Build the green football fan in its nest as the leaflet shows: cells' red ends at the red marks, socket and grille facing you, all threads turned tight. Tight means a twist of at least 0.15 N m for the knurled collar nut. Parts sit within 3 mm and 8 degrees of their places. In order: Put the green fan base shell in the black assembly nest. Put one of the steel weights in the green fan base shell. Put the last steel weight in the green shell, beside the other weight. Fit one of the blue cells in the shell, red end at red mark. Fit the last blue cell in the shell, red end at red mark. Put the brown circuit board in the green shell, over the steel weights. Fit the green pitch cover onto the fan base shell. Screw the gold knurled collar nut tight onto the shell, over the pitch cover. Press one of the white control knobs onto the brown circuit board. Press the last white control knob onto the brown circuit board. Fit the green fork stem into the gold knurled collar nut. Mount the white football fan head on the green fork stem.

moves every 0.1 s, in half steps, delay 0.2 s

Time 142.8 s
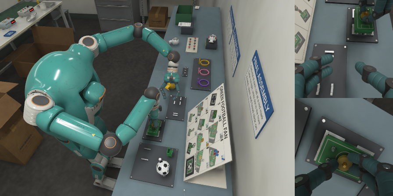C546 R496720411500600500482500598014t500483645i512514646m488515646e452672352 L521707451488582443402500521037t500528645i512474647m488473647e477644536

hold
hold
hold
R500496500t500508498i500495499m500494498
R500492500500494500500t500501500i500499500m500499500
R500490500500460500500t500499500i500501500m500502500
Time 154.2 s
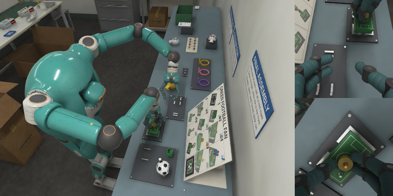C546 R496720411501600500586499552022t500480646i512520646m488519647e456654349 L521708451488582443402500521037t500528645i512474647m488473647e477644536

Rt500507497i500495498m500494498
Rt500513494i500491496m500490496
Rt500517493i500488496m500486496
hold
R500500500500522500500i500489496
R500500500500562500500t500513495i500491497m500489496
R500500500500592500500t500511496i500493498m500490497
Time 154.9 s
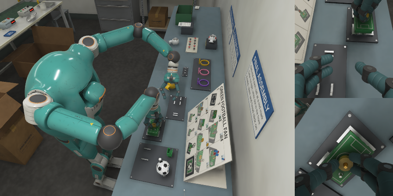C546 R496721411501600500586499551016t500484645i512516646m488517647e456654349 L521708451488582443402500521037t500528645i512474647m488473647e477644536

R500500502500608500500
R500500502500612500500e498516502
R500500500500612500500
R500500500500614500500
R500500500500616500500i500492497m500490496
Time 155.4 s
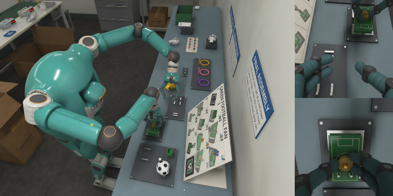C546 R496720412501600500596499473016t500483646i512516647m488518647e456656349 L521708451488582443402500521037t500528645i512474647m488473647e477644536

R500500500500614500500t500513495i500491497m500488496
R500500500500614500500t500515494i500489496m500487495
R500502500500614500500
R500502500500614500500
R498500500500614502500
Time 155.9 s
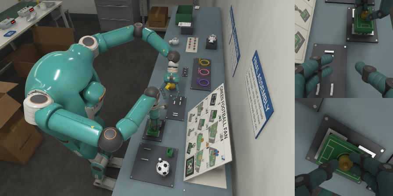C546 R496720412501600500522500402016t500483646i512516647m488517647e455659350 L521708451488582443402500521037t500528645i512474647m488473647e477644536

R498500500500614500500
R498502500500614500500e497522503
R498502500500614500500
R498502500500614500500
R499500502500612500500
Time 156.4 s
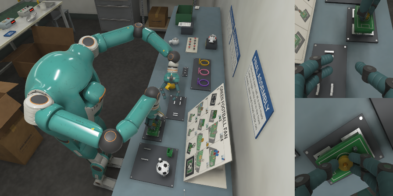C546 R497720411500600500426500433016t500483646i512516646m488517647e454663350 L521708451488582443402500521037t500528645i512474647m488473647e477644536

R497500503500614500500
R497500503500614500500
R498500500500612500500
R499500502500614500500
R499500502500614500500e494528508
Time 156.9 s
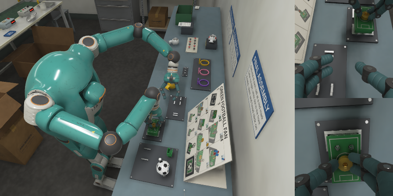C546 R497721411500600500405500533016t500483646i512515646m488517647e454667351 L521708451488582443402500521037t500528645i512474647m488473647e477644536

R499500502500614500500t500514494i500492497m500488496
R499500502500610500500t500516493i500491496m500487495
R499498502500606500500
R499500502500578500500t500513495i500492497m500489496
R500500500500538500500t500515494i500491497m500487495
